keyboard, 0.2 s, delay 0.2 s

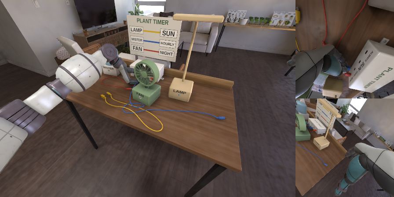R 421 138 250, 0 100 0, 7 0 100, 119, tips 21 -14 152, 30 130 154, 6 130 155. L -36 394 673, 90 25 35, 14 -94 31, 0, tips 22 -60 151, 30 -85 158, 9 -54 93. Base. Camera 452, 0 66 75, 100 0 0

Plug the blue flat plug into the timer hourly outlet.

L> w4 k1 q1 j1
